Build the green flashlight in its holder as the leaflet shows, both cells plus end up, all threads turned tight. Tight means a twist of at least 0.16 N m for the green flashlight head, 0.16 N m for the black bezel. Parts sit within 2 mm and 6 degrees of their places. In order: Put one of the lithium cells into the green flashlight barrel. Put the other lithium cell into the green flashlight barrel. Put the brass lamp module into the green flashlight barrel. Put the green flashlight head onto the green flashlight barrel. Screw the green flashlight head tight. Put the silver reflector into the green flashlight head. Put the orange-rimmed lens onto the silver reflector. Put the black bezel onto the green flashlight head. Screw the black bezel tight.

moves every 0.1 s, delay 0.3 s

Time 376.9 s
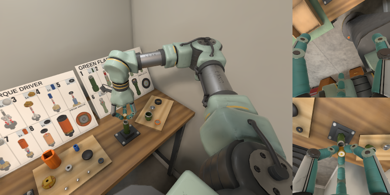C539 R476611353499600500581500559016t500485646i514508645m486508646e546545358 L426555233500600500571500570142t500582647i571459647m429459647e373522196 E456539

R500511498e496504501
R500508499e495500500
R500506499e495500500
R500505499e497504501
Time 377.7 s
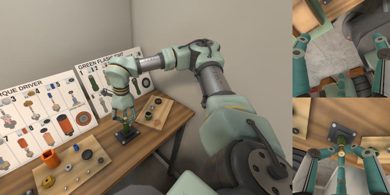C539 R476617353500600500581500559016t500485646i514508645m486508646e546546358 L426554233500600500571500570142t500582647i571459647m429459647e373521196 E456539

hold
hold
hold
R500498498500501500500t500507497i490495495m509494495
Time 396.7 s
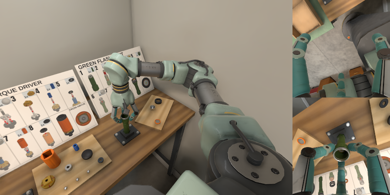C539 R476614353500600500403500522035t500475646i522513647m478513646e545565358 L426554233500600500571500570142t500582647i571459647m429459647e374521195 E456539

R501499499500500500500t500498500i502501500m498502500
R501499499500493500500t500497500i503502500m497502500
R500499498500473500500t500497500i503502500m497502500
R500498499501452500500m498501500
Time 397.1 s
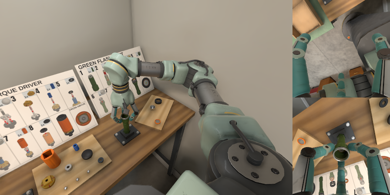C539 R476613353500600500403500523037t500474647i523513647m477513647e545565358 L426554233500600500571500570142t500582647i571459647m429459647e374521196 E456539

R500498499501436500500t500498500
R501498499500430500500i501501500m499500500
R501499498500428500500
R501499499500428500500t500499500
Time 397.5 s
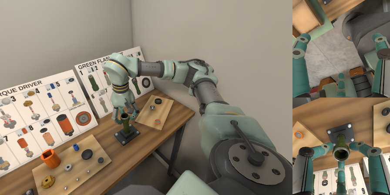C539 R476614353500600500400500498044t500470647i526515647m474515647e545564358 L426554233500600500571500570142t500582647i571459647m429459647e373521195 E456539

R500499499500428500500
R500498499500428500500
R500498499500429500500
R500498499500428500500
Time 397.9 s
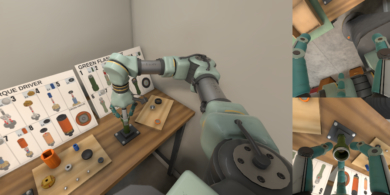C539 R476614353500600500435500424046t500469647i527516647m473515647e546559358 L426554233500600500571500570142t500582647i571459647m429459647e374521196 E456539

R500499499500428500500
R500499499500428500500
R501499498500428500500
R501498498500428501500
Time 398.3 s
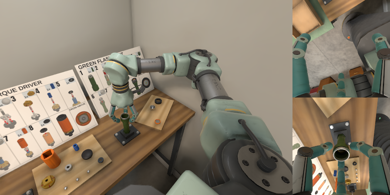C539 R476614353500600500513500401047t500469647i527516647m473515647e546555358 L426554233500600500571500570142t500582647i571459647m429459647e374521195 E456539

R501498498500428501500
R501499499500429500500
R500498499501429500500e498487500
R500499499501428500500
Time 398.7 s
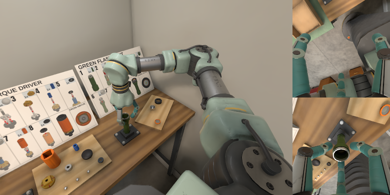C539 R476614353500600500584500445047t500469647i527516647m473515647e546551358 L426554233500600500571500570142t500582647i571459647m429459647e374521195 E456539

R500498499500428500500
R501500499500428500500
R501499499500428500500
R501498499500428500500
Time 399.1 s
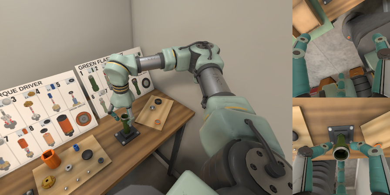C539 R476614353500600500597500526047t500469647i527516647m473515647e546548358 L426554233500600500571500570142t500582647i571459647m429459647e373521196 E456539

R500498499500428500500
R500498499500432500500t500505500i496497500m504498500
R500498499500449500500i495497500
R501499499500469500500t500505500m504498500
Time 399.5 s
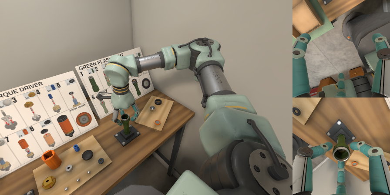C539 R476615353500600500544500590047t500469647i527516647m473515647e545545358 L426555233500600500571500570142t500582647i571459647m429459647e373522196 E456539

R501499499t500506500i495497500m504497500
Rt500501500i499499500m504497500
Rt500503499i496497499m503498499
Rt500506497i491495496m508496496
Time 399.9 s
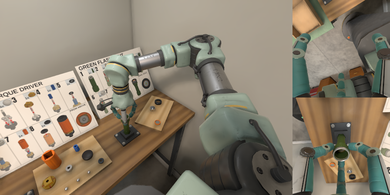C539 R476615353500600500480500598039t500473647i523514647m476514647e545543358 L426555233500600500571500570142t500582647i571459647m429459647e373522196 E456539

Rt500510496i488493494m511495495
Rt500508497i490494496m509496496
R500498499500512500500i491495496
R501498499500535500500
R501498499500557500500
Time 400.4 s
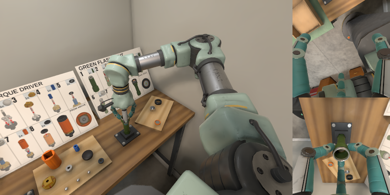C539 R476615353500600500477500597035t500474647i522513647m478513646e545543358 L426555233500600500571500570142t500582647i571459647m429459647e373522196 E456539

R501498499500569500500
R500498499500572500500
R500498499501573500500t500508497i488494495m510493496e500508501
R501499499501573500500t500510496i487493494m511492495
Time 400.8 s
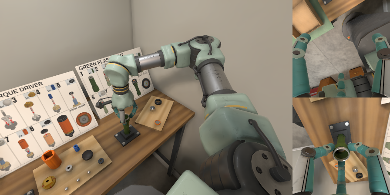C539 R476615353500600500499500600035t500475647i522513647m478513646e545544358 L426555233500600500571500570142t500582647i571459647m429459647e373522196 E456539

R501499498501573500500
R501498498500573500500
R500498499500573500500
R500498499500573500500
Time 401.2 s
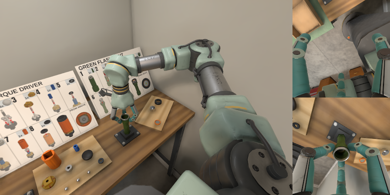C539 R476615353500600500581500559035t500475646i522512647m478513646e546547358 L426555233500600500571500570142t500582647i571459647m429459647e373522196 E456539

R500498499500573500500
R501498499500573500500
R501498499500573500500e499510501
R501498499500573500500
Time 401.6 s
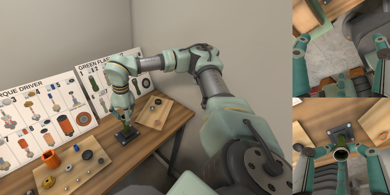C539 R476615353500600500597500477035t500475646i522512646m478513646e546551358 L426555233500600500571500570142t500582647i571459647m429459647e373522196 E456539

R500498498500573500500
R500499498500573500500
R500499498500573500500
R500499499500573500500
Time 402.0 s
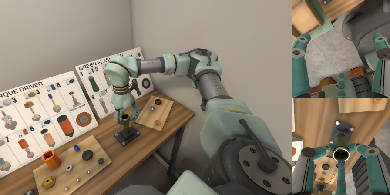C539 R476615353500600500546500411035t500475646i522512646m478513646e546555358 L426555233500600500571500570142t500582647i571459647m429459647e373522196 E456539

R500499499500573500500
R501499499500573500500
R501498499500573500500e497511500
R501498498500572500500
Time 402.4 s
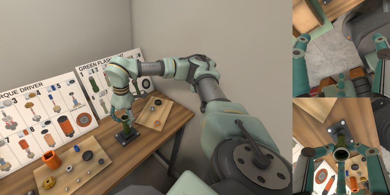C539 R477617355500600500462500408035t500475646i522512646m478513646e548561360 L427557235500600500572500570142t500582647i571459647m429459647e374523198 E456539

R500498498500572500500i487494495
R500498499500560500500
R500498499500538500500
hold
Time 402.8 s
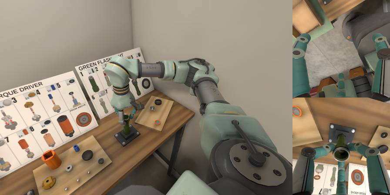C539 R476616353500600500405500469035t500475646i522512646m478513646e546564358 L426556233500600500571500570142t500582647i571459647m429459647e373522196 E456539

hold
hold
hold
hold
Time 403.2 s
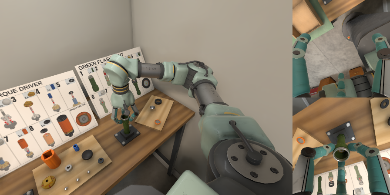C539 R476615353500600500402500522035t500475646i522513646m478513646e545566358 L426554233500600500571500570142t500582647i571459647m429459647e373521195 E456539

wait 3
R501497498500501500500t500505499i493497498m506496498
R501497498500502500500t500501500i499500500m501500500
R501498499500500500500t500498500i501501500m499501500
R500498499500494500500t500497500i502501500m498501500
R500498499500473500500t500496499i503502499m497501499
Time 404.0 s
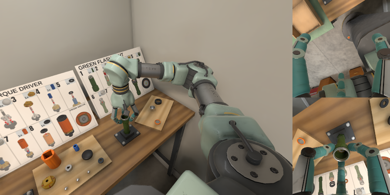C539 R476615353500600500403500522036t500475647i522513647m478513646e545566358 L426555233500600500571500570142t500582647i571459647m429459647e373522196 E456539

R500498499500452500500m497501500
R501499499500436500500t500498500
R501499499500430500500t500499500i502501500
R501499499500428500500t500499500m499501500
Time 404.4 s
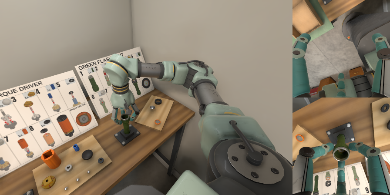C539 R476614353500600500400500506042t500471646i525514647m475514646e545566358 L426555233500600500571500570142t500582647i571459647m429459647e373522196 E456539

R500498499501428500500t500499500
R500499499500428500500
R500499498500428500500
R500499499500429500500
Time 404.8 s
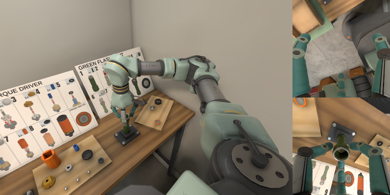C539 R476614353500600500427500432046t500469646i527516646m473515647e546561358 L426555233500600500571500570142t500582647i571459647m429459647e373522196 E456539

R501498499500429500500
R501498499500428500500
R501498499500428500500
R500498498500428500500
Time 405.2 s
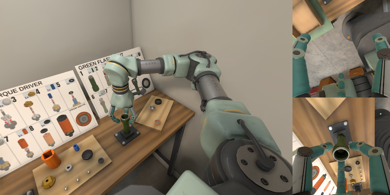C539 R476615353500600500503500400046t500469646i527516646m473516647e546557358 L426555233500600500571500570142t500582647i571459647m429459647e373522196 E456539

R500499499500428501500
R500499498500428500500
R501499499500428500500
R500498499500428500500
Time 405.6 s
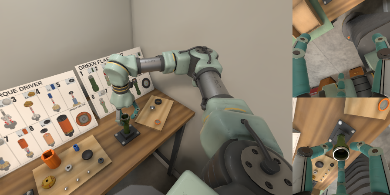C539 R476614353500600500577500436046t500469646i527516646m473516647e546553358 L426555233500600500571500570142t500582647i571459647m429459647e373522196 E456539

R501498499500428500500e497486499
R500498499500428501500
R501499499500429501500
R501499499500429500500
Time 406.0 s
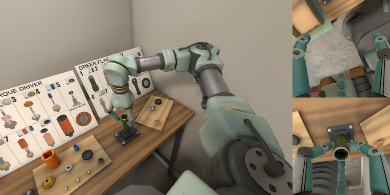C539 R476615353500600500599500516046t500469646i527516646m473516647e546549358 L426555233500600500571500570142t500582647i571459647m429459647e373522196 E456539

R501499499501428500500
R500499499500428500500
R500498499500431500500t500503500i497498500m503498500
R500498499500449500500t500504500i496498500m504497500
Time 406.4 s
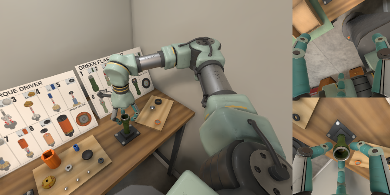C539 R476615353500600500553500585046t500469646i527516646m473516647e546545358 L426555233500600500571500570142t500582647i571459647m429459647e373522196 E456539

R501498499500469500500t500504500
Rt500504500i496498500m504497500
Rt500504500i496498500m504498500
Rt500502500i501500500m501500500
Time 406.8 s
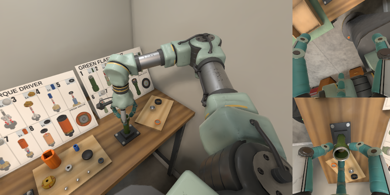C539 R476614353500600500483500599040t500472646i524514646m476514647e545542357 L426555233500600500571500570142t500582647i571459647m429459647e373522196 E456539

Rt500503499i496497498m505498498
Rt500506497i491494496m510495495
Rt500509496i487492494m513492494
Rm512493495
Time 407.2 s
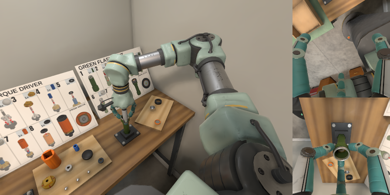C539 R476614353500600500476500597038t500474647i523514647m477513647e545542357 L426555233500600500571500570142t500582647i571459647m429459647e373522196 E456539

R500498498500504500500
R500498498500524500500i488494495
R500498498500546500500
R501499499500564500500
R501498499500571500500
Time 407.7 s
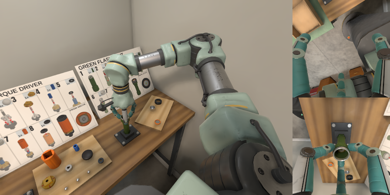C539 R476615353500600500477500597035t500475646i522513646m478512646e545542357 L426555233500600500571500570142t500582647i571459647m429459647e373522196 E456539

R501498499500573500500
R500498499500573500500
R500499499500573500500
R500499499500573500500e498507501
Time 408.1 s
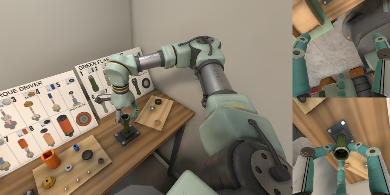C539 R476615353500600499539501592035t500475646i522513646m478512646e545545358 L426555233500600500571500570142t500582647i571459647m429459647e373522196 E456539

R501498498500573500500
R501498499500573500500
R501499499500573500500
R500498499500573500500
